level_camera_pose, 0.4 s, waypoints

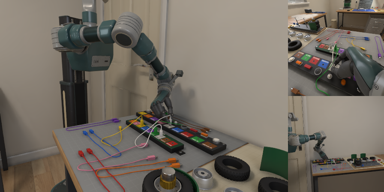R 109 251 704, 37 79 -49, -78 -3 -63, 0, tips 17 37 124, 16 55 125, 7 45 63, -10 43 56, -22 42 51. Base. Camera 293, 1 21 98, 100 -3 0
R527563426537579451422497437000t500500500i500500500m500500500r500500500l500500500 B500500500

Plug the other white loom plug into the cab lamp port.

R527566426536579451422497437000t502529487i506472485m500500501r500499500
